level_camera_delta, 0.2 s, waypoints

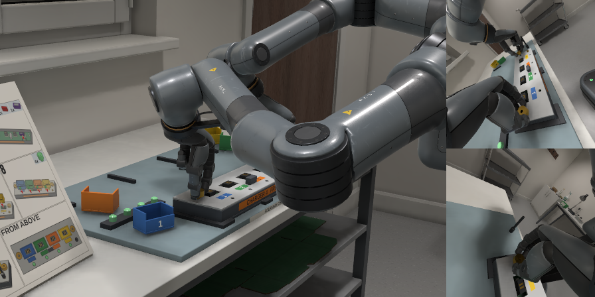R 116 404 1512, 1 100 2, 96 -1 28, 18, tips 17 30 123, 25 64 124, 6 64 124, -14 43 56. L -30 409 1264, 0 100 3, -23 3 -97, 17, tips 17 -29 124, 25 -63 125, 6 -62 125, -14 -43 56. Base. Camera 476, 1 26 97, 100 -4 0

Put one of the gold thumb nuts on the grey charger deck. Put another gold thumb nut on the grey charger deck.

R500505500500500500485t501508498i500496499m500496499r500500500 L500501500500500500485t501487497i499508498m500506498r500500500 B500500500
